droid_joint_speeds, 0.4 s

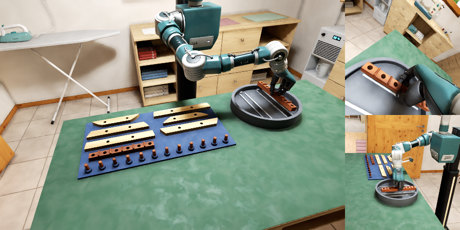R joints 72 -5 -76 76 75 -72 -14, 460 267 82, 0 -13 -99, 0 99 -13, 19, tips 15 30 124, 24 63 125, 6 64 125, -10 42 56, -22 42 51. Torso joints 657. Base. Camera 1127 -379 586, -78 17 -61, 24 97 -4

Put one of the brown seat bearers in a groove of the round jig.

[0.00, 0.01, -0.06, -0.01, 0.01, 0.06, 0.01, 0.96, 0.000, 0.000, 0.000, 0.000, 0.000, 0.000, 0.000, 0.000, 0.000, 0.000, 0.000, 0.000, 0.000, 0.000, 0.000, 0.002, 0.000, 0.000, 0.000]
